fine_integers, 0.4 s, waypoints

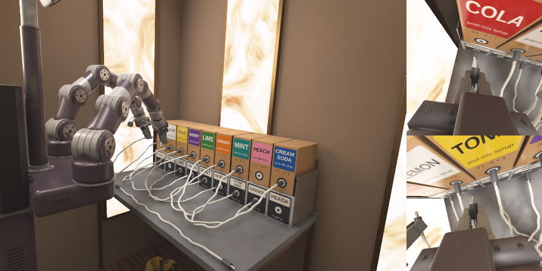R 561 158 228, 44 20 -88, -5 -97 -25, 16. L 557 322 227, 41 2 -91, 7 -100 1, 16. Base. Camera -201 -951 488, 69 71 -16, 72 -69 5
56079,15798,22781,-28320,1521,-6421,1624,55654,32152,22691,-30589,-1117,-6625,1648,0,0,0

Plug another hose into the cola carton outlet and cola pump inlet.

56501,18473,12997,-27104,1328,-6430,0,57999,32317,20269,-30692,-142,-6669,29,5,-2,-1
